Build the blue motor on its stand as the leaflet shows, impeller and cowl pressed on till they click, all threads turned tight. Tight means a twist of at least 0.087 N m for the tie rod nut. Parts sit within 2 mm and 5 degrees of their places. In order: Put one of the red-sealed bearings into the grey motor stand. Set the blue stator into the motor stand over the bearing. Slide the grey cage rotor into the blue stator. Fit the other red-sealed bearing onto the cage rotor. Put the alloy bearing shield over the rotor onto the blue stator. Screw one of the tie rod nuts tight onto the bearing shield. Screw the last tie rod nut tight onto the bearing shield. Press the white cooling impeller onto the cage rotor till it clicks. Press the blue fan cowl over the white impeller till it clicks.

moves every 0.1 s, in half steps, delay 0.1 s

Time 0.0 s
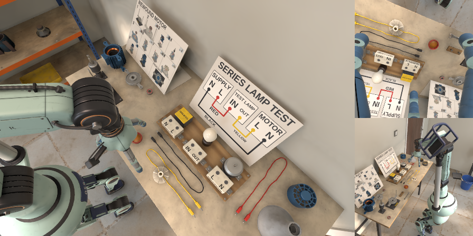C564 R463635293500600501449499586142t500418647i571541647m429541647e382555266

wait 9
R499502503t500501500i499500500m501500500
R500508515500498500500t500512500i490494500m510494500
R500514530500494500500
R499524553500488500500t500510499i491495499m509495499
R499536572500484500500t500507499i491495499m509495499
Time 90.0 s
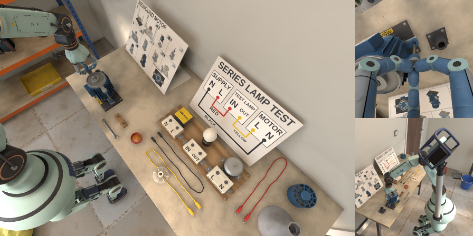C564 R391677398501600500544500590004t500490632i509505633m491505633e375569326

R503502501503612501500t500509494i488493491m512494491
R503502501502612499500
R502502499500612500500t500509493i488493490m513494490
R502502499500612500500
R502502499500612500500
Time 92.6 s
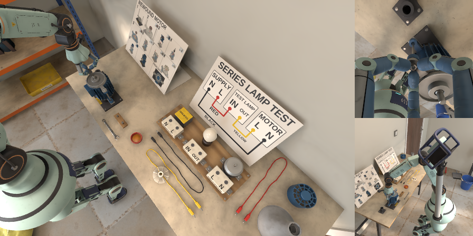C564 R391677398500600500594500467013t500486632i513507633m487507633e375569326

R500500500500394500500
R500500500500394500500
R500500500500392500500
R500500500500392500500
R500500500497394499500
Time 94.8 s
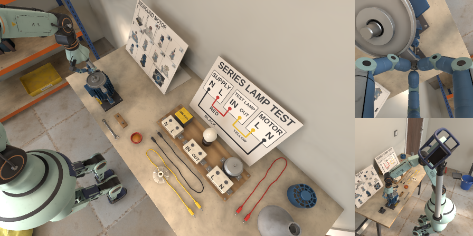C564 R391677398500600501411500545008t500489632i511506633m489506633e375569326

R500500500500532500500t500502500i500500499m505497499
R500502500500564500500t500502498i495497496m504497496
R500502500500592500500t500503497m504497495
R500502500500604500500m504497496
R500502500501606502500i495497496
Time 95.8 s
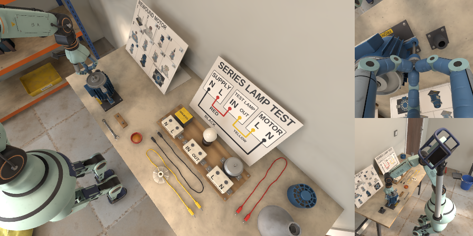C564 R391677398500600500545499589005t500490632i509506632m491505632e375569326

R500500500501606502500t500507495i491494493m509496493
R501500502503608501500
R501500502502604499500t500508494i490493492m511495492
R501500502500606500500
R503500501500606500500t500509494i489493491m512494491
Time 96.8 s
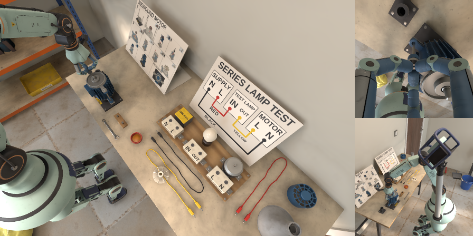C564 R391677398500600500560500420004t500490632i509505632m491505632e375569326

R502500499502600499500
R502500499500562500500
hold
R502500499500502500500
hold
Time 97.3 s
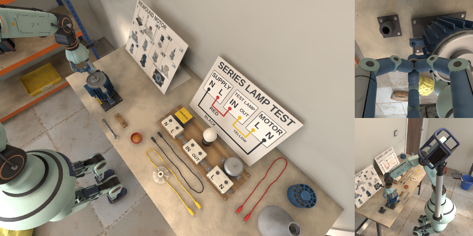C564 R391677398500600501506501400004t500490632i509506632m491505632e375569326

Rt500507495i491494493m510496493
Rt500502498i497498498m503498498
R502500499500494500500t500499500i501501500m499501500
R502500499500484500500t500497500i503502500m497502500
R502500499500468500500t500496500i504502500m497502500
R500500500500434500500m497502500
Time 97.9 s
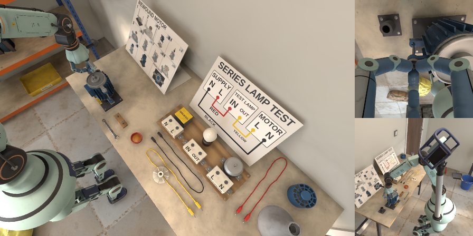C564 R391677398500600501519501402010t500487632i511507632m489506632e375569326

R500500500500404500500
R500500500498392501500
R500500500498388501500
R500500500500388500500
R500500500500388500500
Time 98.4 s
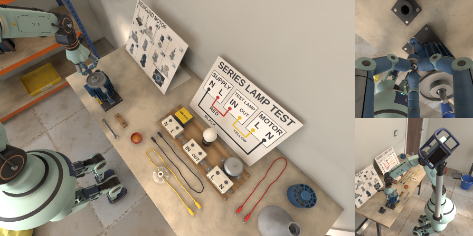C564 R391677398500600501596500473013t500486632i513507632m487507632e375569326

R500500500500390500500
R500500500500390500500
R500500500499386498500
R500500500499388498500
R500500500498390501500
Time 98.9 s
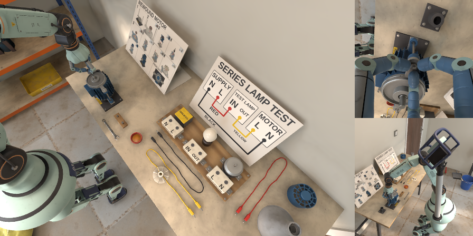C564 R391677398501600501578499563013t500486632i513507632m487507632e375569326

R500500500498390501500
R500502500500388500500
R500500500500388500500
R500500500498386501500
R500500500497390499500
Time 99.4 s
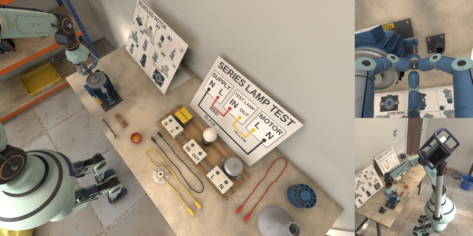C564 R391677398500600500472500596013t500486632i513507632m487507632e375569326

R500500500499390498500
R500500500500388500500
R500500500500390500500
R500500500500388500500
R500500500500388500500
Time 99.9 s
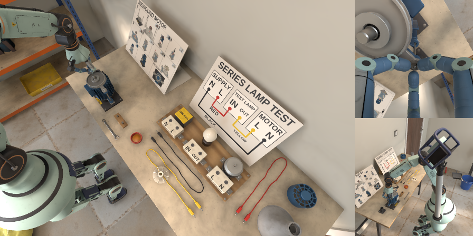C564 R391677398500600501406500533013t500486632i513507632m487507632e375569326

R500500500499388498500
R500500500499390498500
R500500500498396501500
R500500500498434501500
hold
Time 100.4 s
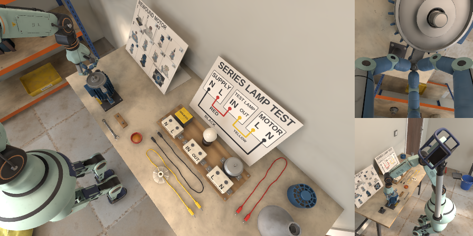C564 R391677398500600500417500444013t500486632i513507632m487507632e375569326

hold
hold
Rt500505500i496498500m504498500
R500500500502504499500
R500500500502516499500i496497500m504498500
R500500500500532500500t500504500i496497500m504498500
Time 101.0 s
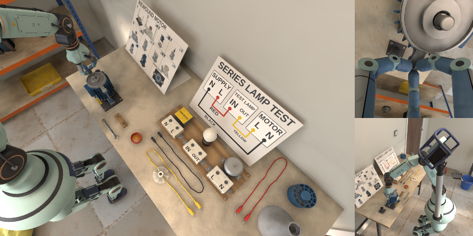C564 R391677398500600501415501447006t500490632i510506633m490506633e375569326

R500500500500562500500t500499500i496497500m500500499
R500502500500592500500t500503497i495497496m505497496
R500502500500606500500t500511491i485492486m515491486
R501502502501608502500t500518486i478488477m523487477
R501500502501608502500t500519484i477486474m525486474
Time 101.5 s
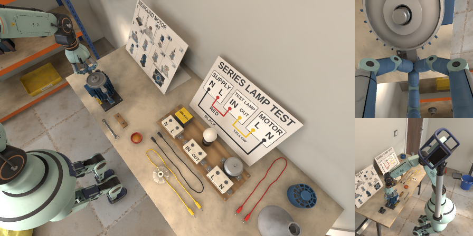C564 R391677398500600500402500518004t500490632i508505633m490505633e375569326

R501500502500608500500
R501500502500608500500
R501500502502608499500
R501500502502610499500
R502500504501604502500
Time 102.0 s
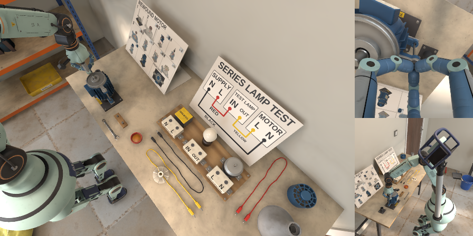C564 R391677398501600501465500594004t500491632i508505633m490505633e375569326

R503500503501590502500
R503500501500570500500
R503500501502564499500
R503500501502562499500
R503500501500562500500
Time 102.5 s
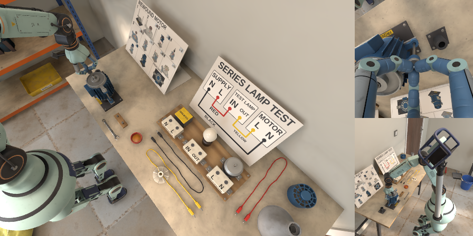C564 R391677398500600501544499590004t500491632i508505633m490505633e375569326

R503500501500562500500
R503500501502562499500
R503500501502562499500
R503500501501562502500
R503500501501562502500
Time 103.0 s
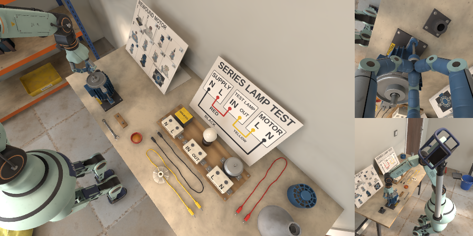C564 R391677398500600500583499555004t500491632i508505633m490505633e375569326

R502500499500564500500
R502500499500562500500
R502502499500546500500i475486472
R503502501500528500500
R503502501500522500500
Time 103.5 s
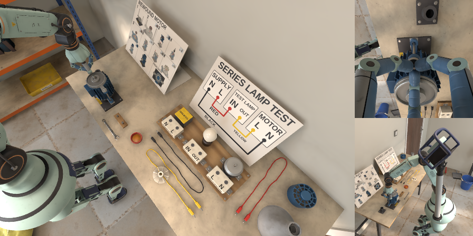C564 R391677398500600500600500506005t500490633i510504633m492507633e375569326

R503502501500522500500
R503502501499522498500
R503502501499520498500
R503502501500520500500
R503502501500522500500i473489472m522483474
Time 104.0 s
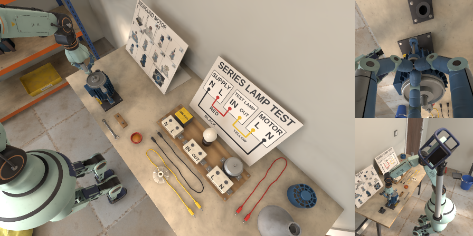C564 R391677398500600500599500488006t500490633i511503633m492507633e375569326

R503502501500522500500
R503502501500520500500
R503502501500520500500
R503502501500520500500
R503502501500512500500i472491471m521481474
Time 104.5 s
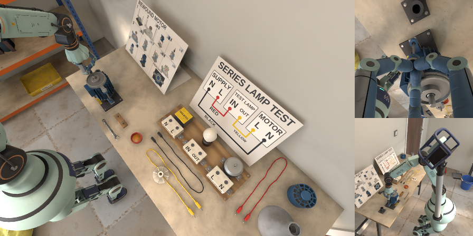C564 R391677398500600500595500469006t500490633i511502633m492508633e375569326

hold
hold
R502502499500520500500
R502502499500540500500i471492471m521480474
R502502499500546500500
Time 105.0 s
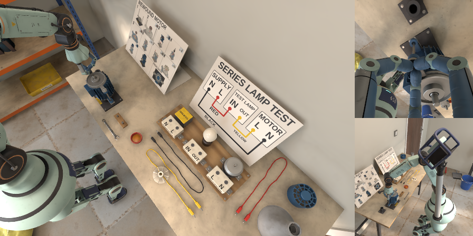C564 R391677398500600500590500456006t500490633i511502633m493509633e375569326

R502502499500544500500
R502502499500528500500i471493472m520479475
hold
hold
R500500500500518500500i471494472m519478474
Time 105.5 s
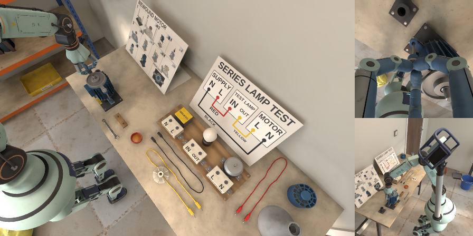C564 R391677398500600500575500434005t500490633i510502633m493508633e375569326

R500500500500538500500
R500502500500546500500
R500502500500546500500
R500502500500528500500
Ri470496473m518475474
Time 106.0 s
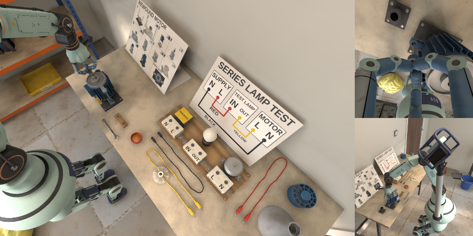C564 R391677398500600500550500413006t500490633i511501633m493510633e375569326

hold
R500502500500502500500
hold
Rt501520482i470498472m517473473
Rt501515487i475496478m516479479
R500500500t500506496i491498495m506492495
Rt500499500i501500500m499500500
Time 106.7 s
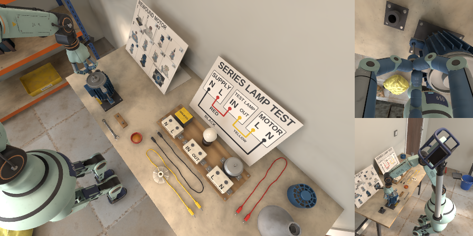C564 R391677398500600500548500412006t500490633i511501633m493510633e375569326

R500498500t500497500i503502500m497502500
R500494500t500494500i505503500m495503500
R501480497t500492500i506506500m492502500
R503466497500496500500t500495500i504506500m494500500
R508458492500484500500i501504500m496498500
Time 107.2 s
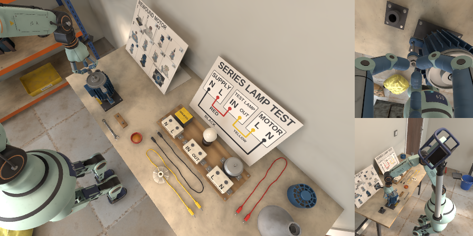C564 R391673398500600500549501413019t500482633i516506633m486511633e375568324

R512456484500470500500i500502500
R523464468500450500500
R533474455500432500500i500501500
R538488448499422498500
R540502443497418499500
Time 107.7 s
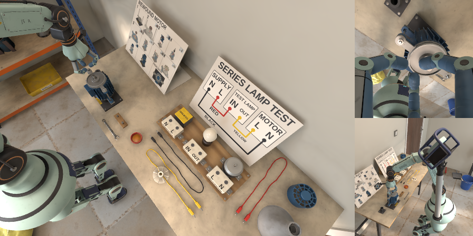C564 R400664387500600501589500455021t500482633i516509633m485510633e374563314

R542508442498418501500
R544508441498418501500
R543508439497418499500
R542510442500420500500
R542512442500418500500
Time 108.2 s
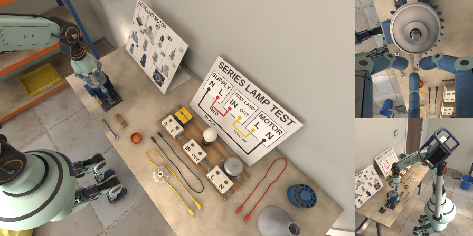C564 R410667372499600501597500523021t500482633i516509633m485510633e375561306

R542514442497418499500
R539520445497420499500
R540524447498418501500
R538530448500418500500
R535540450499418498500
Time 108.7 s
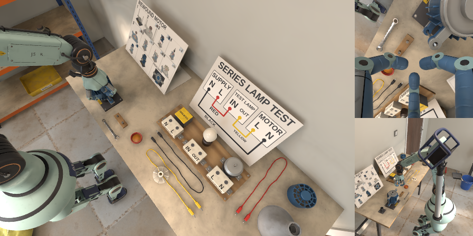C564 R422673357499600501554500584021t500482633i516509633m485510633e376560303

R531548456499418498500
R529552461499418498500
R527558466499418498500
R522560471500418500500
R517562475500418500500
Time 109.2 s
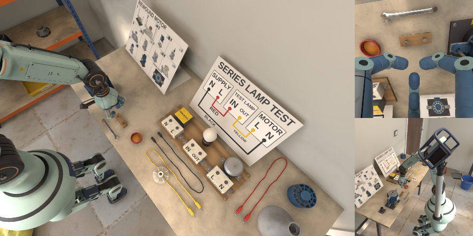C564 R429688347499600501478499598021t500482633i516509633m485510633e384563306

R512558482499424498500
R508554488499438498500
R504548494500456500500
R503538497500476500500
R502530499
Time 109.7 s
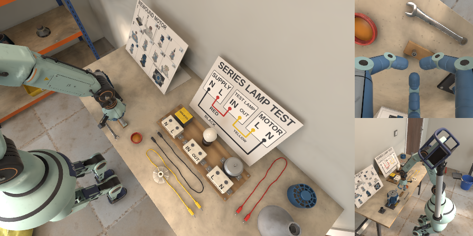C564 R432702344499600500434500575021t500482633i516509633m485510633e393569312

R500518500
hold
hold
hold
R498514501
R496528502
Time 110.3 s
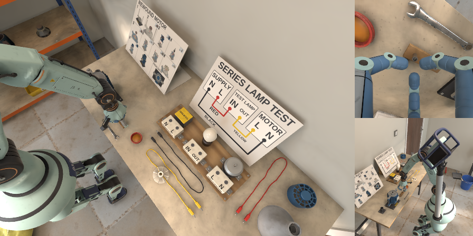C564 R432704344500600500434500575021t500482633i516509633m485510633e395570314

R496530502499502498500
R498524501
R498512501
hold
hold
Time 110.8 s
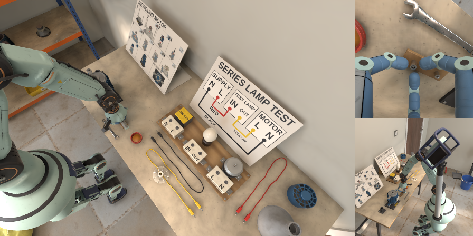C564 R431710344501600500435501576021t500482633i516509633m485510633e397573316

Rt500506500i495498500m505497500
hold
Rt500505499i495497499m505497499
Rt500505499i495497499m505497499
Rt500505500i496497500m504497500
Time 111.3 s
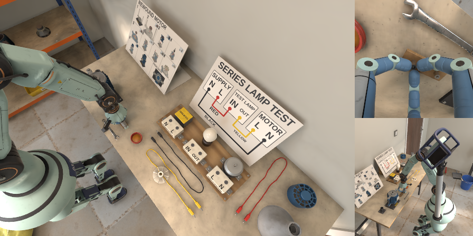C564 R431710344501600500435501576007t500488633i510506632m490506633e397573316

Rt500504500i496498500m504497500
Rt500499500i498499500m500499500
Rt500503497i496498496m504497496
Rt500506495i492495493m508495493
Rt500509494i490494491m512494491
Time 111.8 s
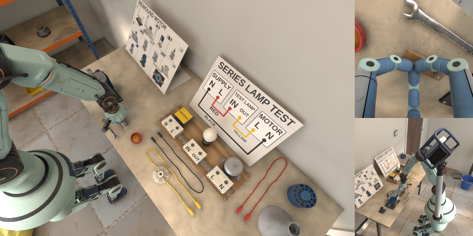C564 R431710344501600500435501576004t500490633i509505633m491505633e397573316

R500498500
R500490500
R499476498m512493490
R499458498
R500442500500498500500
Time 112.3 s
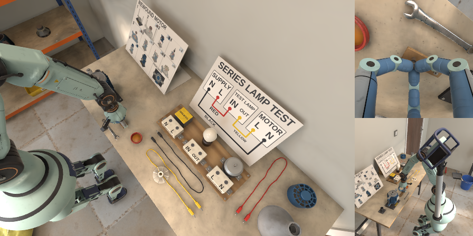C564 R431705344501600500435501576004t500490633i509505633m491505633e394570314

R497430508500486500500
R491422515500470500500
R487418525498448501500
R480420535498428501500
R473426547499414503500
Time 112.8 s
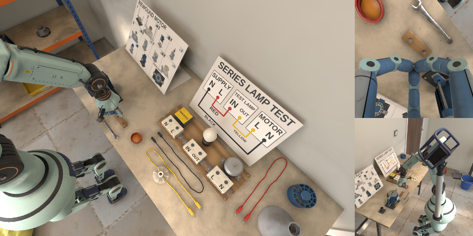C564 R428684349501600500411501545004t500490633i509505633m491505633e381562305

R469436553499410503500
R465450559501410502500
R463466565501410502500
R467484558501414502500
R472496550501422502500
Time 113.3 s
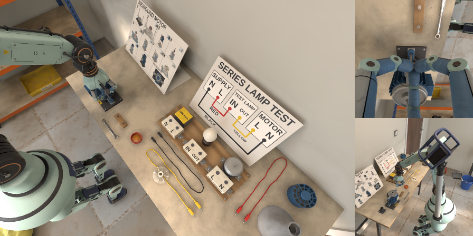C564 R418672365500600500407500462004t500490633i509505633m491505633e377561306

R480504533500444500500
R488510518500466500500
R494508507501484502500
hold
hold
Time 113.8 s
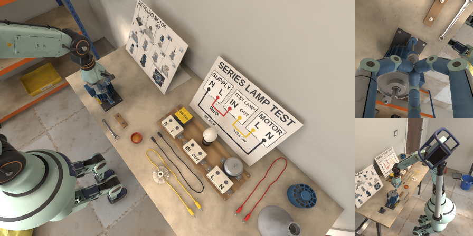C564 R415673370500600500423500436004t500490633i509505633m491505633e378562309

R500500500500500500500
R501504502500494500500
R502506504502488499500
R501508502
R500510500500498500500
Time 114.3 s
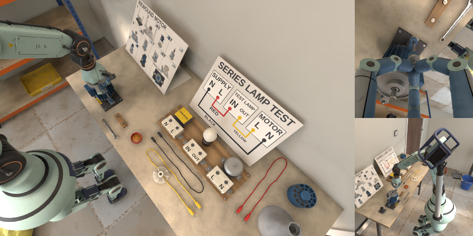C564 R415674370500600501427501432004t500490633i509505633m491505633e378562309

R500512500
R500512500
R500508500
R500500500
hold
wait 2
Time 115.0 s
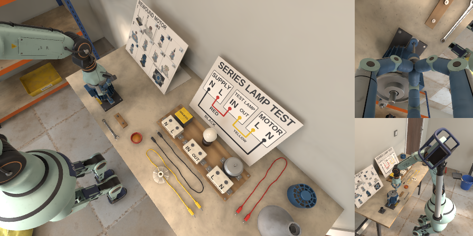C564 R415676370500600501427500432004t500490633i509505633m491505633e378563310

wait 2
R500500500500510500500
R500500500500526500500
R500500500500548500500
R500500500500570500500
R500500500500588500500
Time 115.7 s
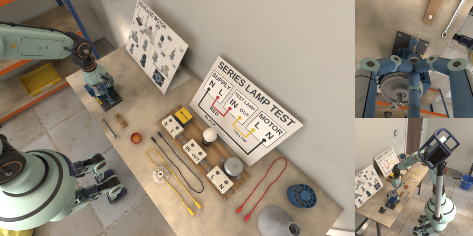C564 R415676370500600501408500461004t500490633i509505633m491505633e378563310

R500500500500602500500i490493491m512494490
R500500500500606500500
R500500500500606500500
R500500500500606500500
R500500500500608500500
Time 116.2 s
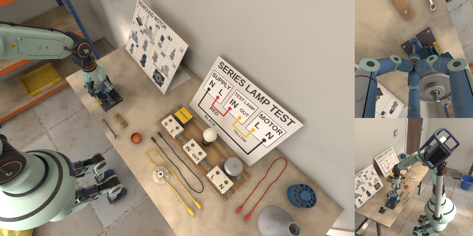C564 R415676370500600500418500557004t500490633i509505633m491505633e378563310

R500500500500606500500
R500500500502606499500
R500500500502608499500
R500500500500608500500
R500500500500608500500
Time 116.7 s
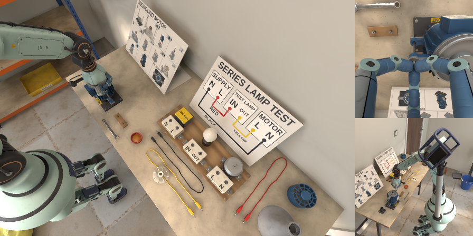C564 R415676370500600500505500600004t500490633i509505633m491505633e378563310

R500500500502608499500
R500500500502608499500
R500500500503608501500
R500500500502608499500
R500500500500608500500
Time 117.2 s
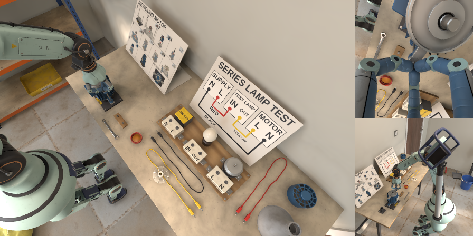C564 R415676370501600500588499547004t500490633i509505633m491505633e378563310

R500502500500606500500
R500502500502608499500
R500500500502608499500
R500500500500606500500
R500502500500608500500
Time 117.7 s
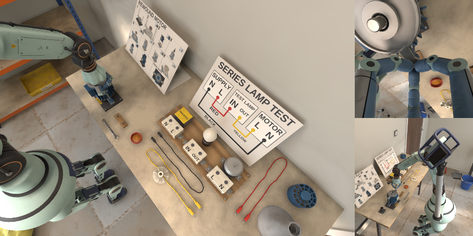C564 R415676370500600500581500441004t500490633i509505633m491505633e378563310

R500502500502608499500
R500502500502608499500
R500502500500608500500
R500502500500608500500
R500502500500598500500
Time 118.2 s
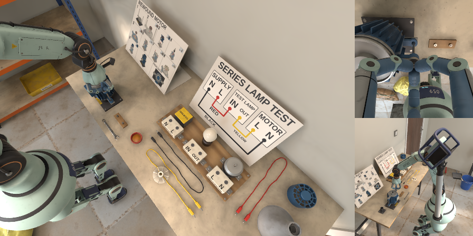C564 R415676370500600500492500400004t500490633i509505633m491505633e378563310

R500502500500560500500
R500502500500522500500
hold
hold
Rt500504498i494496496m506497496
R500502500500496500500t500501500i499500500m501500500
